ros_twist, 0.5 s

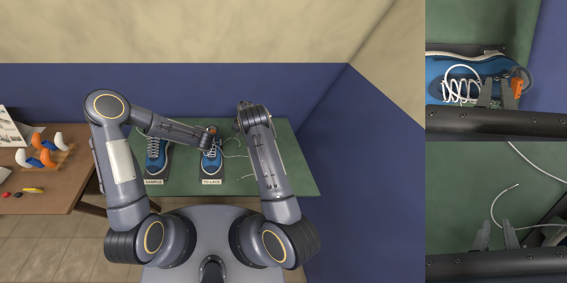R 633 -171 76, 0 0 -100, -62 79 0, 20. L 513 34 176, 60 0 -80, 80 0 60, 13. Base. Head 0 54. Camera 47 0 803, 59 0 -81, 0 -100 0

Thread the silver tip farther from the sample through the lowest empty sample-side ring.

right_twist: {linear: {x: -0.050, y: -0.010, z: -0.003}, angular: {x: 0.00, y: 0.00, z: -1.13}}
right_gripper: {position: 0.020}
left_twist: {linear: {x: 0.000, y: 0.000, z: 0.000}, angular: {x: 0.00, y: 0.00, z: 0.00}}
left_gripper: {position: 0.013}
cmd_vel: {linear: {x: 0.000, y: 0.000}, angular: {z: 0.000}}
head: {pan: 0.00, tilt: 0.00}
